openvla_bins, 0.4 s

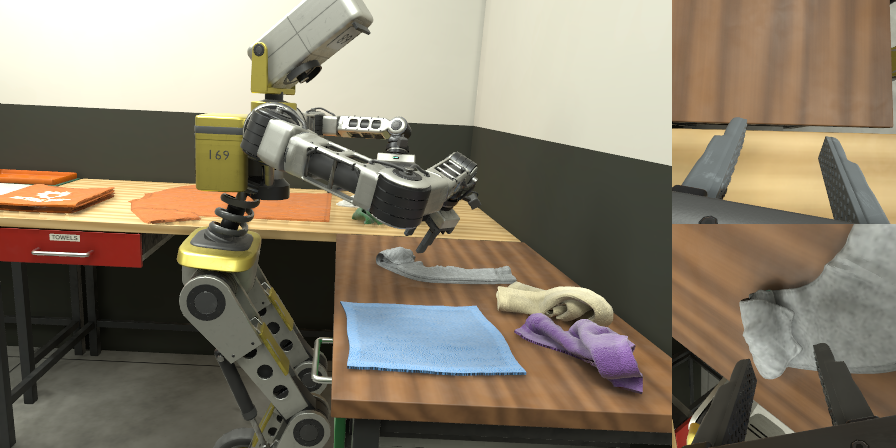R 184 35 1253, -33 70 63, 42 71 -57, 44. L 165 -85 1585, -12 96 -25, -98 -8 17, 55. Base. Camera 1184, 5 -97 -22

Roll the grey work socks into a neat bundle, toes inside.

122 123 138 105 131 112 128 128 128 128 128 128 128 128 128 128 128
